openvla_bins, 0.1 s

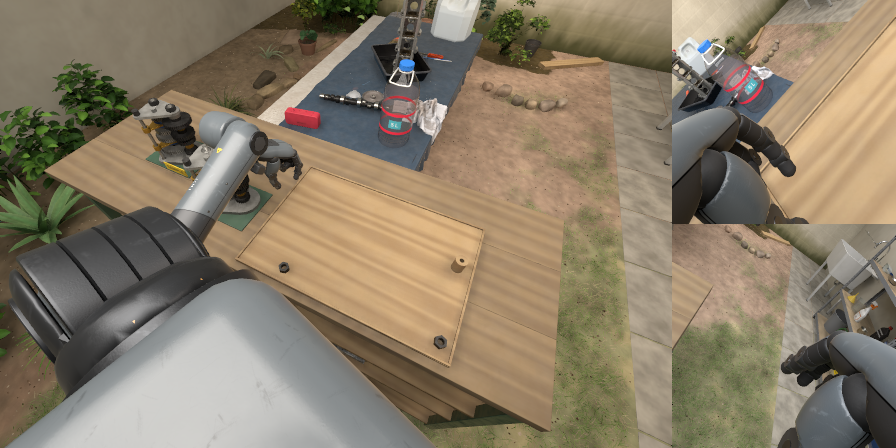R 576 241 307, 0 59 81, 68 -59 43, 96, tips 17 -13 122, 29 106 123, 6 107 125, -18 107 121. L -131 -119 759, 1 58 82, -69 59 -41, 22, tips 16 -20 123, 26 -73 125, 6 -44 75, -13 -40 67. Base. Head 43 54. Camera 721, 0 -59 -81

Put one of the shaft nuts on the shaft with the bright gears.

128 128 128 128 128 128 255 128 128 128 128 128 128 128 128 128 128 128 128 130 147 125 128 137 139 59 128 128 128 128 128 128 128 128 128 128 128 128 128 128 128 128 128
